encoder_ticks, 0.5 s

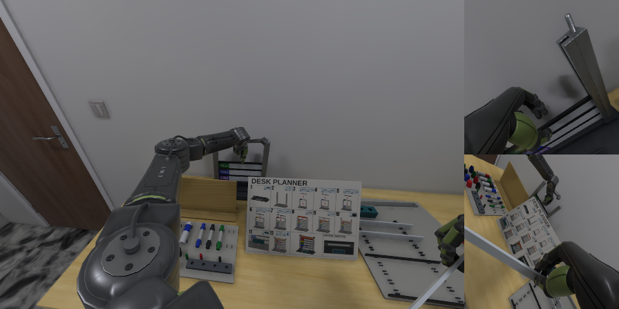R joints 84 34 -59 101 91 -78 -14, 479 -44 366, 15 0 -99, 21 98 4, 0, tips 15 41 124, 24 53 125, 6 54 125, -10 43 56, -22 42 51. L joints 81 66 -87 62 56 -56 56, 565 624 194, 4 6 -100, -66 -75 -7, 23, tips 15 -28 124, 23 -66 125, 7 -66 125, -10 -40 61, -22 -40 55. Torso joints 464. Base. Head 53 31. Camera 79 74 676, 51 68 -52, 80 -60 0
3001,2429,1374,3194,3081,1162,1883,0,15,41,124,24,53,125,6,54,125,-10,43,56,-22,42,51,2965,2803,1056,2755,2680,1409,2691,23,15,-28,124,23,-66,125,7,-66,125,-10,-40,61,-22,-40,55,464,0,0,2048,2651,2406

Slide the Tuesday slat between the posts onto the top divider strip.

3089,2175,1345,2954,3036,1189,1764,0,22,87,92,16,25,109,4,27,106,-10,42,56,-21,41,52,3035,2945,1038,3112,2633,1274,2791,23,15,-28,125,24,-65,125,7,-65,125,-10,-40,65,-21,-39,59,464,0,0,2048,2650,2406
